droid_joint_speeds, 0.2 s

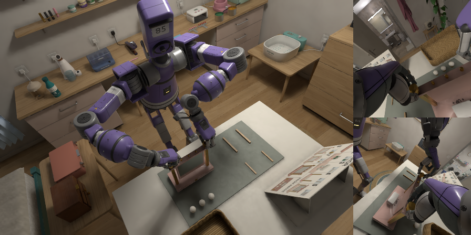R joints 126 64 -104 92 128 -70 -66, 475 -253 246, 0 -1 -100, 5 100 -1, 19, tips 15 30 124, 24 63 125, 6 64 125, -10 40 59. L joints 127 12 -102 106 64 -83 101, 487 -62 246, 0 1 -100, -100 -6 0, 19, tips 15 -30 124, 24 -64 126, 5 -62 124, -10 -41 59. Torso joints 458. Base. Camera 935 -371 1087, -60 26 -75, 55 82 -15

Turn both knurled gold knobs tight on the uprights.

[0.31, 0.50, -0.27, 0.91, -1.06, 1.03, 2.35, 0.96, -0.002, -0.019, 0.013, 0.001, 0.008, 0.005, -0.003, 0.012, 0.006, 0.000, 0.003, -0.005, -0.12, 0.58, 0.05, 0.22, -0.06, 1.19, -1.92, 0.96, 0.000, 0.016, 0.009, 0.001, -0.005, 0.003, 0.001, -0.005, 0.006, 0.000, -0.002, -0.005, 0.003, 0.000, 0.000, 0.00]
